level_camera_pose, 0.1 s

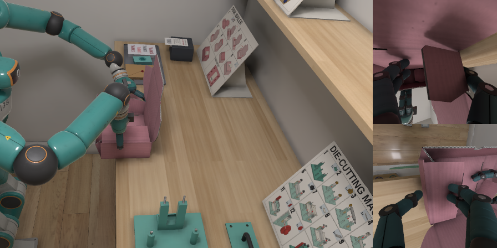R -116 818 930, 1 94 33, -17 -32 93, 49, tips 0 -33 145, 12 34 147, -12 32 147. L -87 870 1135, 45 55 -70, 88 -13 46, 99, tips 0 59 146, 12 -58 147, -12 -58 147. Base. Camera 1723, 8 62 78, 99 -13 0
R471705483501594533483468593049t500500500i500500500m500500500 L478717534545555430588487546099t500500500i500500500m500500500 B500500500

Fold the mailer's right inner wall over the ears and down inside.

R471707483501596528483472595052i500505502 L478720534546556431588484546095t500496500i500502501
